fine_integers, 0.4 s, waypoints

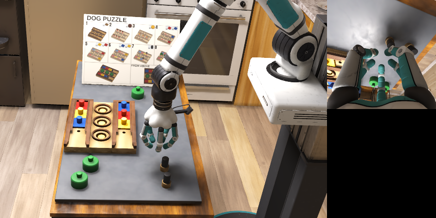R 504 148 112, 1 0 -100, 61 79 0, 35, tips 0 -26 146, 24 -8 147, 15 21 147, -15 20 147, -24 -7 146. Base. Camera 668 1356 1033, -12 -83 -54, -99 8 9
50431,14822,11180,10105,29677,-23,3546,0,-2605,14612,2429,-805,14664,1526,2086,14680,-1489,2044,14651,-2431,-745,14646,0,0,0

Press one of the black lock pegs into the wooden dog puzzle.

47610,16909,8505,9994,29724,-47,3557,0,-2665,14581,2428,-829,14671,1527,2072,14683,-1544,2093,14652,-2379,-723,14651,0,1,2
